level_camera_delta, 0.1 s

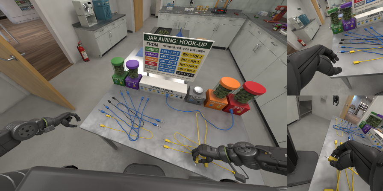R 273 583 61, -20 94 -26, -81 -1 59, 9, tips 12 30 104, 20 51 105, 5 51 105, -8 34 48, -18 33 44. L -379 514 229, 37 93 1, 2 0 -100, 21, tips 13 -22 105, 20 -56 106, 5 -56 105, -8 -34 56, -18 -33 50. Base. Head 4 50. Camera 654, 0 77 64, 100 0 0

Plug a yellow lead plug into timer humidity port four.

R503457498500501499491t503524489i497486495m499489495r500501500l500501499 L500500500500500500501t500500500i500500500m500500500r500500500l500500500 B500500500
